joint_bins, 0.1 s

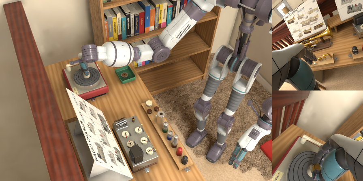R joints 40 17 14 78 -34 -114 83, 643 -609 141, 2 0 -100, -48 -88 -1, 14, tips 20 38 153, 34 72 154, 9 73 154. L joints 61 78 -71 125 43 -58 58, 556 356 212, 0 0 -100, -100 0 0, 119, tips 21 14 152, 30 -130 154, 6 -130 154. Torso joints 569. Base. Camera 1369 478 1404, -48 -45 -75, -68 73 0

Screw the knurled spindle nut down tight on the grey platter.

128 128 128 128 128 128 128 1 128 128 128 128 128 128 128 128 128 128 128 128 128 128 128 128 255 128 128 128 128 128 128 128 128 128 128 128 128 128
